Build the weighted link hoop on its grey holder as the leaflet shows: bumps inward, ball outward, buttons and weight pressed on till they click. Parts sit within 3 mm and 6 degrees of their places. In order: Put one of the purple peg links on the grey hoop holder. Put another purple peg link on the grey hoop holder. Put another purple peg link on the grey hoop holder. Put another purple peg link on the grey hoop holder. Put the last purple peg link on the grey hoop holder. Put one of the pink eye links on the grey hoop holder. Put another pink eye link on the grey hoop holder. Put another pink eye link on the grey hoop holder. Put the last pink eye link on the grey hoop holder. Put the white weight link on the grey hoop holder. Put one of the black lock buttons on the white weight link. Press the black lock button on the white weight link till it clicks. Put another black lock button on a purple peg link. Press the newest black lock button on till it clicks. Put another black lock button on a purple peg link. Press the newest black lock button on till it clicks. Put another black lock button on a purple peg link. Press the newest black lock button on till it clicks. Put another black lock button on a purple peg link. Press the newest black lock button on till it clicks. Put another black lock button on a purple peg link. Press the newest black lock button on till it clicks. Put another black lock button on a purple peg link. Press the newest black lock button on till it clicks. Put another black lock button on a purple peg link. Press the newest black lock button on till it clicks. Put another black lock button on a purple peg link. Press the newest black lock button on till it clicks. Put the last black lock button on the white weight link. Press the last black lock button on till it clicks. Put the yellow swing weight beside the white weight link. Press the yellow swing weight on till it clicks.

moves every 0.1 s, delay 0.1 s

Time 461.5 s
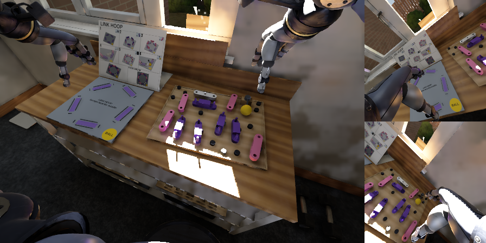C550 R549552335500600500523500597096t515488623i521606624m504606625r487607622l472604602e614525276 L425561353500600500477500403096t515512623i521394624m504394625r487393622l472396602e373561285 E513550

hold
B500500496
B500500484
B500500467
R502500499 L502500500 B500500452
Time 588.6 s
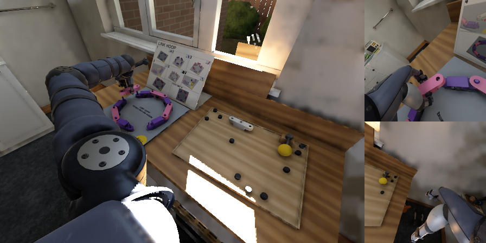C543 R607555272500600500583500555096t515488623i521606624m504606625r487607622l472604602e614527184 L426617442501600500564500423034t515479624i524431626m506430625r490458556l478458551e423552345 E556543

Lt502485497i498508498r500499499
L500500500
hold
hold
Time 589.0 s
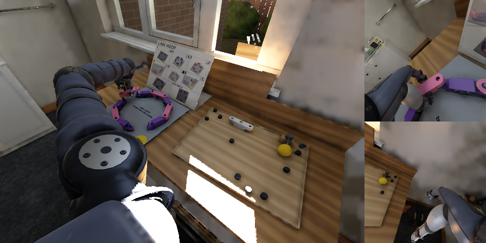C543 R607555272500600500583500555096t515488623i521606624m504606625r487607622l472604602e614527184 L424621443500600500567500426034t515479624i523430626m506430625r490457556l478458551e426553347 E556543

hold
hold
L501501500500501500500
L501503500501502499500
L501504500
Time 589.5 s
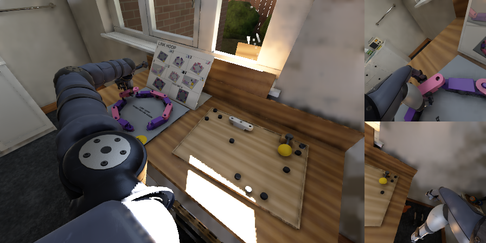C543 R607555272500600500583500555096t515488623i521606624m504606625r487607622l472604602e614527184 L425622443501600501566500425034t515479624i523430626m506430625r490457556l478458551e425553346 E556543

L500504499
L500504499
L500504500
L500506500
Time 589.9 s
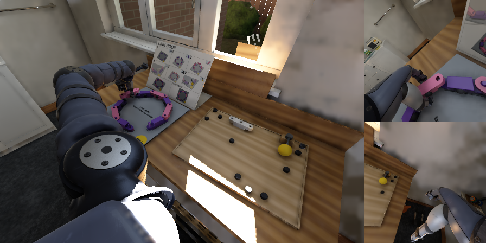C543 R607555272500600500583500556096t515488623i521606624m504606625r487607622l472604602e614527184 L424623443501600501566500425034t515479624i523430626m506430625r490457556l478458551e425553346 E556543

L500508500
L500510500
L500510500
L501508500
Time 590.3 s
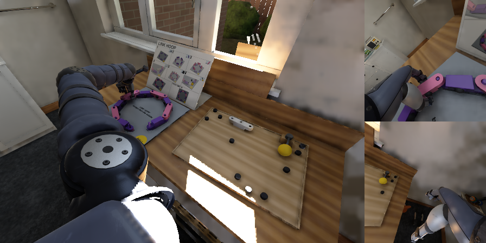C543 R607555272500600500583500556096t515488623i521606624m504606625r487607622l472604602e614527184 L425628443501600501566500425034t515479624i523430626m506430625r490457556l478458551e427554348 E556543

L500505499
L500502499
hold
Lt500485497m500506499
hold
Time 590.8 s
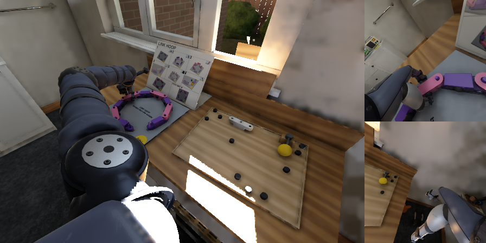C543 R607555272500600500583500555096t515488623i521606624m504606625r487607622l472604602e614527184 L425629443501600501566500425034t515479624i523430626m506430626r490457556l478458551e427554348 E556543

hold
L500500500t500493499i500504499m500503499
Lt501500500i500501500m500500499
L500498500t500501500i500499500m500499500
L500496500t500502500i500497500m500497500
L500490500t500503500i500496500m500496500
L501483499500501500500t500507500i500491500m500492500r500501502l500501502
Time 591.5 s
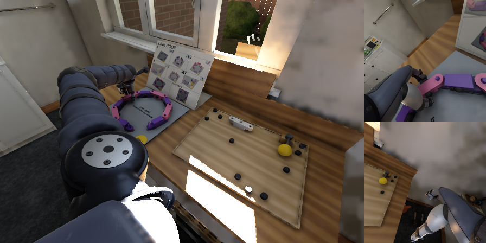C543 R607555272500600500583500555096t515488623i521606624m504606625r487607622l472604602e614527184 L425628443501600501566500425039t515481624i523428626m506428625r490457556l478458551e427554348 E556543

L510474493500503500500t500511500i500487500m500488500r500503503l500501504
L521470486500506500500t500508500m500490500r500502506l500501503
L536479477500510500500r500501504l501501505
L548491470499514500500e481498484
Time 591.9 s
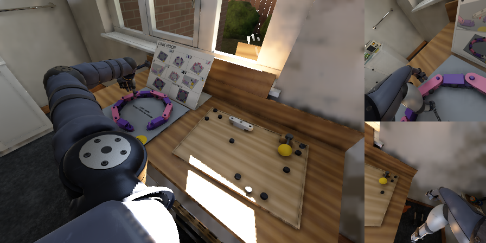C543 R607555272500600500583500556096t515488623i521606624m504606625r487607622l472604602e614527184 L433617437501600501559500419062t515491625i523415626m506415625r490460561l478460555e420551342 E556543

L555498467499516500500r500500502l501501504
L557500467499517500500r500500502l500500502
L558501468499517500500r500500502l500500501
L559501469499516500500r500500502
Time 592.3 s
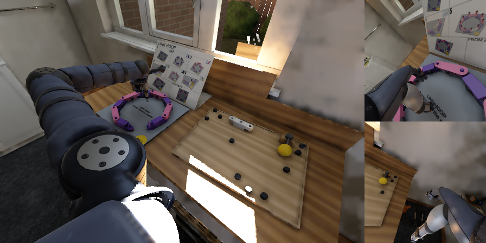C543 R607554272500600500583500556096t515488623i521606624m504606625r487607622l472604602e614527184 L454616425500600501541501409063t515492624i523414626m506415625r490460564l478461559e416550338 E556543

L559501471499516500500r500500502
L560501472499516499500
L560501474500517499500r500500501
L560501475500517500500
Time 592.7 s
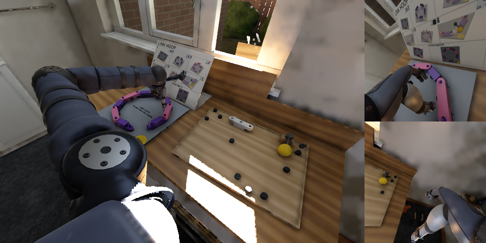C543 R607554272500600500583500555096t515488623i521606624m504606625r487607622l472604602e614527184 L482616411501600501515500401063t515492624i523414626m506415625r490460566l478461559e419551342 E556543

L561500476499516500500
L561500477499516500500
L561500479500516500500
L562500481500516500500
